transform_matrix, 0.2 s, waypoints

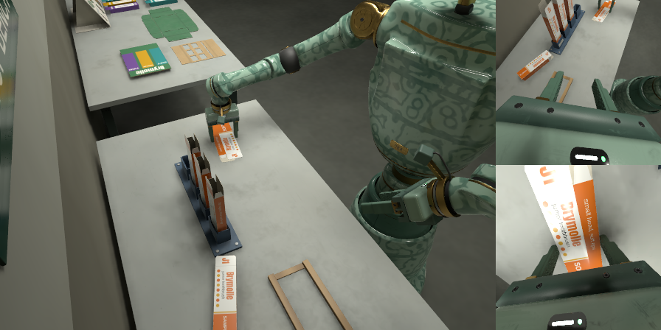R 445 -501 13, -1 0 -100, 93 -37 -1, 78. L 513 161 288, 15 -74 -66, -98 -1 -21, 55. Base. Camera 1003 388 847, -44 -58 -68, -79 61 -2
right matrix: 0.372 0.928 -0.008 0.445 0.928 -0.372 -0.003 -0.501 -0.006 -0.007 -1.000 0.013; gripper: 0.078
left matrix: -0.149 -0.977 0.153 0.513 -0.676 -0.012 -0.736 0.161 0.721 -0.214 -0.659 0.288; gripper: 0.055
base: 0.000 0.000 0.000

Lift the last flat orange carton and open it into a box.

right matrix: 0.373 0.928 -0.018 0.445 0.928 -0.372 0.006 -0.501 -0.001 -0.019 -1.000 0.009; gripper: 0.075
left matrix: -0.149 -0.977 0.153 0.514 -0.677 -0.012 -0.736 0.160 0.721 -0.213 -0.659 0.288
